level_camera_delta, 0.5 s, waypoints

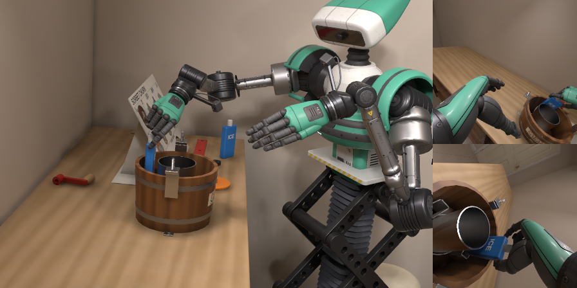R -127 448 1441, -51 85 -14, 1 -16 -99, 36, tips 16 12 125, 15 81 125, 6 45 62, -10 43 56, -22 42 51. L 142 343 1255, -63 63 45, 62 7 78, 96, tips 15 12 123, 21 -106 124, 4 -106 125, -13 -107 122, -28 -104 102. Base. Camera 645, 2 29 96, 100 -8 0

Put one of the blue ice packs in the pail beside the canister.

R500509501504500500484t501520498i502480497m500499501r500499500l500500500 L500500500 B500500500
